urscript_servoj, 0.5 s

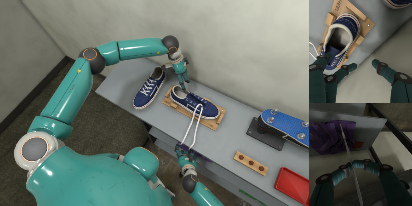R joints 22 45 -70 115 -12 -46 -6, 337 -77 689, 60 41 -69, -29 91 29, 20, tips 0 -22 146, 12 -8 133, -12 37 146. L joints 92 38 -88 63 -74 60 72, 606 78 911, 13 -28 -95, 84 53 -4, 59, tips 0 34 145, 12 -70 148, -12 -15 146. Torso joints 485. Base. Camera 144 -131 1693, 31 31 -90, 54 -84 -10
servoj([0.3896, 0.7793, -1.2219, 2.0026, -0.2107, -0.7997, -0.1054]) # right
rq_move(215) # right
set_thumb([0.000, -0.022, 0.146]) # right
set_index([0.012, -0.008, 0.133]) # right
set_middle([-0.012, 0.037, 0.146]) # right
servoj([1.6114, 0.6676, -1.5277, 1.0936, -1.2895, 1.0547, 1.2552]) # left
rq_move(135) # left
set_thumb([0.000, 0.034, 0.145]) # left
set_index([0.012, -0.070, 0.148]) # left
set_middle([-0.012, -0.015, 0.146]) # left
set_torso([0.485])
set_base([0.000, 0.000, 0.0000])

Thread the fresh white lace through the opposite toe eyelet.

rq_move(228) # right
set_thumb([0.000, -0.016, 0.146]) # right
set_middle([-0.012, 0.038, 0.146]) # right
set_base([0.000, 0.000, -0.0001])
